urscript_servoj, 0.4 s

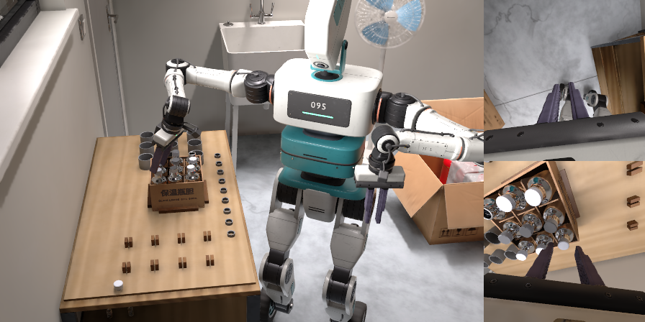R joints 71 93 -69 126 74 -102 -59, 315 -501 183, 0 -37 -93, 100 0 0, 48. L joints 90 60 -79 125 97 -99 86, 363 239 206, 0 0 -100, 36 -93 0, 20. Torso joints 347. Base. Camera 1655 373 1145, -79 -33 -51, -39 92 0
servoj([1.2422, 1.6311, -1.2089, 2.1990, 1.2831, -1.7874, -1.0318]) # right
rq_move(160) # right
servoj([1.5764, 1.0478, -1.3824, 2.1806, 1.6856, -1.7263, 1.5069]) # left
rq_move(216) # left
set_torso([0.347])
set_base([0.000, 0.000, 0.0000])

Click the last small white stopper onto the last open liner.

servoj([1.2857, 1.4782, -1.1315, 2.0178, 1.3413, -1.8476, -0.8925]) # right
set_base([0.000, 0.000, 0.0002])
